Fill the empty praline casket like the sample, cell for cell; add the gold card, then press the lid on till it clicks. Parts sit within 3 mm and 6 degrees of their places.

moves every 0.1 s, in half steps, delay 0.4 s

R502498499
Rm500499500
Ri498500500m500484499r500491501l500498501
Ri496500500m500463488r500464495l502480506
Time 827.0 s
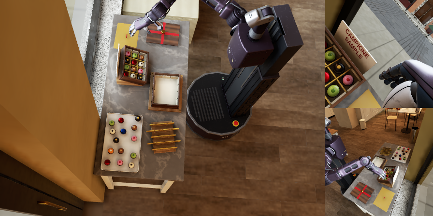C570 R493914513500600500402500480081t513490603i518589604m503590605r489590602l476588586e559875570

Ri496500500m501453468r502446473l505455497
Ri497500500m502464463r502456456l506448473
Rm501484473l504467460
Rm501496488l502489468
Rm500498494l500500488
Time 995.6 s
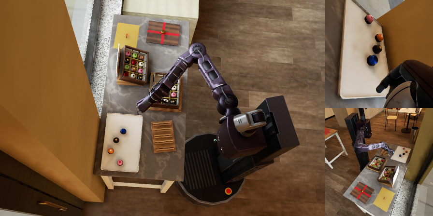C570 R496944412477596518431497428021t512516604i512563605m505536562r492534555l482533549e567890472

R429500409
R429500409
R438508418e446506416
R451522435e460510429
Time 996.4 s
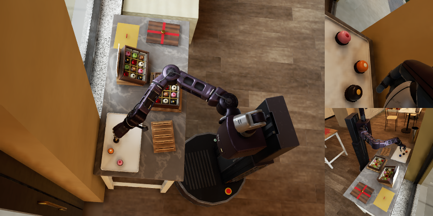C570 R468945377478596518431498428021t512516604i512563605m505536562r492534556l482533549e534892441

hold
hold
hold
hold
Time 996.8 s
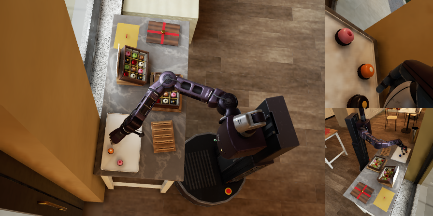C570 R465953373477596518431497428021t512516604i512563605m505536562r492534556l482533549e530896434

R502498499
R504496501
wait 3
R501512498500498500500
R501522498t500504500i500496500
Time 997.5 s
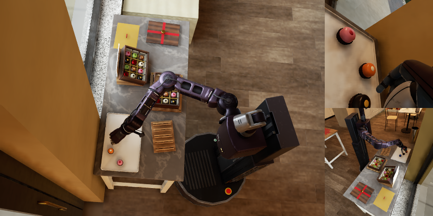C570 R465953374477596518431497428021t512516604i512563605m505536562r492534556l482533549e531896435

R502528499
R504524499i500496500
R504514499t500503500i500496500
Rt500503500i500496500
Ri500496500
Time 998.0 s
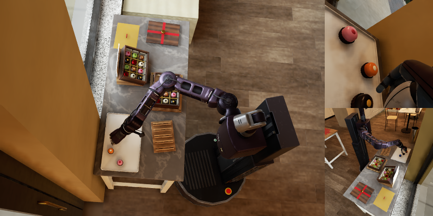C570 R465955374477596518431497427020t512517604i512563605m505536562r492534556l482533549e531897434

Rt500499500i500499500
Rt501503499i501496499m500500499r500500499
Rm500500498r500500498l501500498
Rt500505499m500500497r500500497
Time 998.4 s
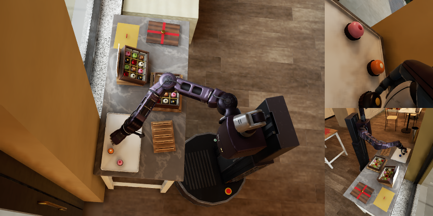C570 R465958374477596518431497427014t513521604i512558605m505536562r492534556l482533549e531899434

hold
Rt500504500m500500498r500500498l500500498
Rm500500498
Rr499501499
R501484498
R501458498
R505432503
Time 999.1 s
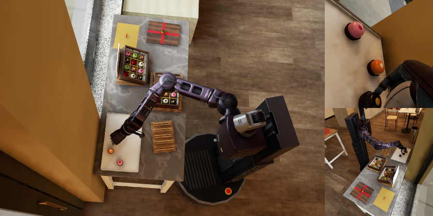C570 R465959374477596518431497427013t513521604i513557605m505536559r492534553l483533547e531899434

R510418512
R524430532
R544456558e534472565
R560482582e552480585
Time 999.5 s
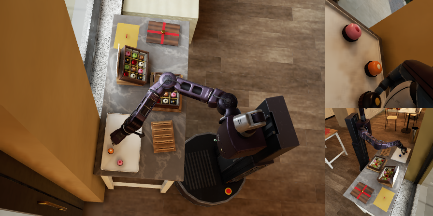C570 R465955374477596518431497427013t513521604i513557605m505536557r491534552l482533546e531898434

R567494593
R568498594
R570500594
R570500594
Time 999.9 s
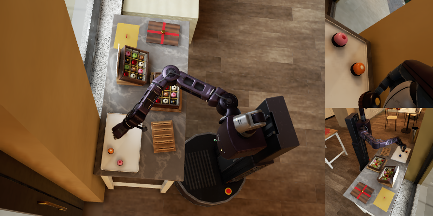C570 R470943379476595518431497427013t513521604i513557605m505536557r491534552l482533546e534891443

R570502594
R568502594
R567500593
R568500594
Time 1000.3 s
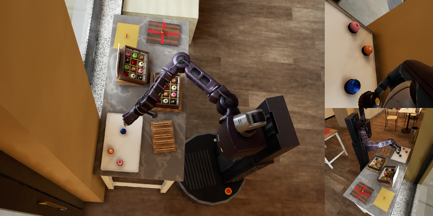C570 R482942398476595518431496427013t513521604i513557605m505536557r491534552l482533546e548890460

R567500593
R568500594
R567500593
R567500593e611492517
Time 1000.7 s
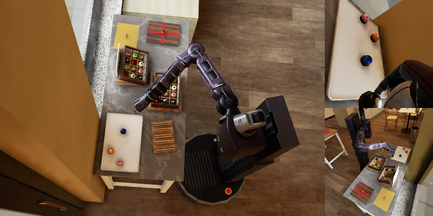C570 R496942416476595518431496427013t513521604i513557605m505536557r491534552l482533546e567889472

R565500593e607496508
R558506583
R548518569
R532532545
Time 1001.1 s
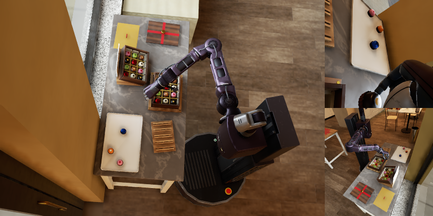C570 R509942435476595518431496427013t513521604i513557605m505536557r491534552l482533546e589887479

R515542523
R503538503
hold
hold
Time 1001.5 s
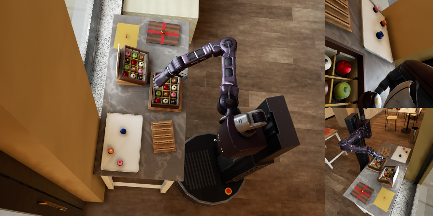C570 R521943451476596518431496427013t513521604i513557605m505536557r491534552l482533546e607886480

R501500498t502504499r500500499l500501500
hold
R501502498
R499518498
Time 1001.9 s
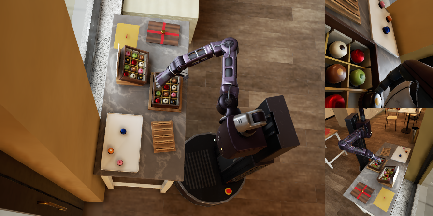C570 R523950454477596518431497427013t513521604i513557605m505536557r491534552l482533546e608886479

R499536498t499503499
R498540499
R499532496
R499518496t500501500i500499500
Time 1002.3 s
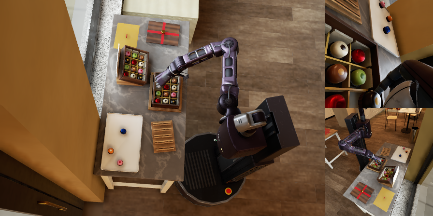C570 R523950454477596518431497427013t514522604i513558605m505536557r491534551l482534546e608886479

R501508498t501499500i500501500
hold
hold
hold
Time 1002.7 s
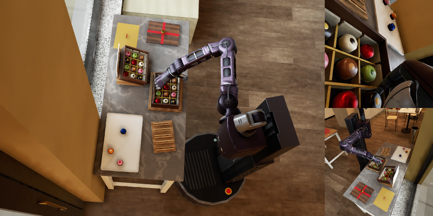C570 R523957454477596518431497427013t514522604i513558605m505536557r491534551l482534546e605886480

hold
hold
R499498498t501496501i500501500
R501494498i500502500
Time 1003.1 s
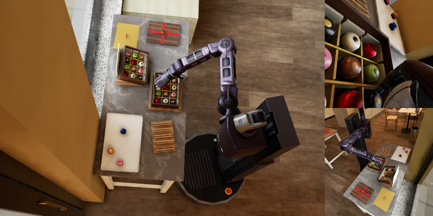C570 R523958454477596518431497427014t514522604i513559605m505536557r491534551l482534546e605886480

R501490498t501496501
R501484498t500496500i500501500e511506501
R501468498t501496500i500499500
R500450494t500496500i500501500m500500501r500500501l500500501
R490440474t499498500m500500503r500500502l500499502
